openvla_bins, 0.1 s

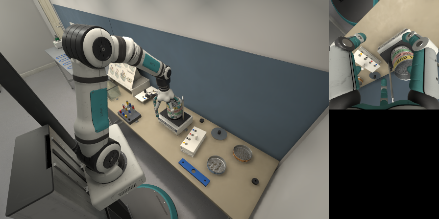R 12 -6 944, 9 71 69, 71 -53 46, 133, tips 0 -75 147, 71 -23 147, 44 60 147, -44 60 147, -71 -23 147. Base. Camera 1696, -9 -72 -69

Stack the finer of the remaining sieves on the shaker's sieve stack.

137 139 118 128 128 128 215 128 128 128 128 128 128 128 128 128 128 128 128 128 128 128 128 128 128
